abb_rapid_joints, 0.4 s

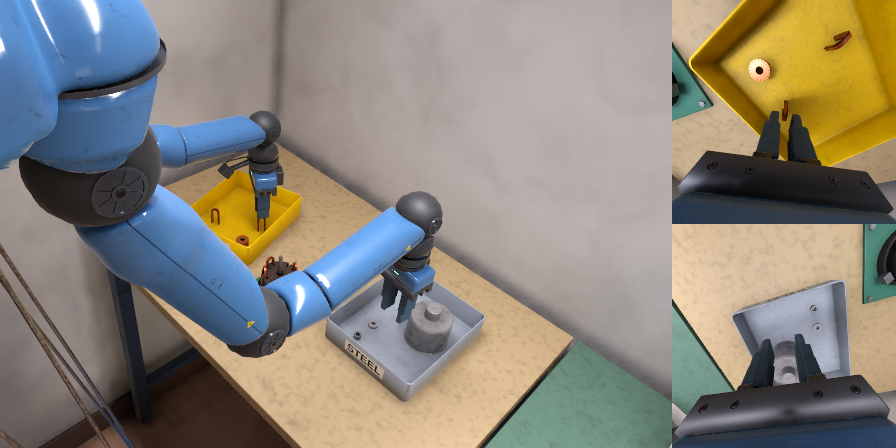R joints 5 22 84 0 -106 0, 567 -260 1015, 0 0 -100, 10 100 0, 31. L joints -2 35 48 0 -82 -28, 630 197 932, 1 0 -100, 49 87 0, 16. Torso joints 845. Base. Camera -97 -648 1810, 59 50 -63, 70 -71 10
T_ROB_R: MoveAbsJ [5.3,22.3,83.6,0.2,-105.6,0.3], vmax, fine, tool0;
T_ROB_R: g_MoveTo 30.5;
T_ROB_L: MoveAbsJ [-1.8,34.8,48.1,0.2,-82.5,-27.7], vmax, fine, tool0;
T_ROB_L: g_MoveTo 16.3;
Set_torso [845.0];
Set_base [0.0,0.0,0.0];

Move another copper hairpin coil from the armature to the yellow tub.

T_ROB_R: MoveAbsJ [5.3,22.3,83.7,0.2,-105.6,0.2], vmax, fine, tool0;
T_ROB_L: MoveAbsJ [-7.2,27.5,68.9,-0.2,-96.3,-13.5], vmax, fine, tool0;
Set_base [0.1,0.0,0.0];
